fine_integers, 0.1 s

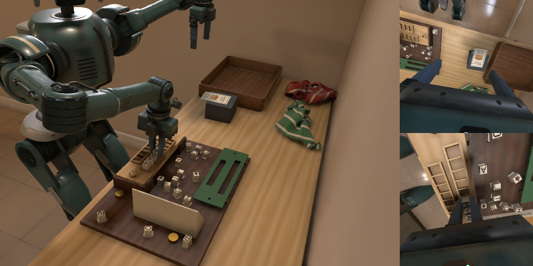R 377 -90 94, -3 -4 -100, 100 0 -3, 17. L 356 278 334, 0 0 -100, 0 100 0, 110. Base. Camera 782 -811 715, -29 78 -55, 92 38 6
37742,-8992,9429,22186,22123,-871,1675,35602,27806,33422,5,-31411,9,11000,0,0,0

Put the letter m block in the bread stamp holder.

37633,-9162,9023,22219,22148,-176,0,35558,27785,33449,4,-31414,5,11000,-2,3,1
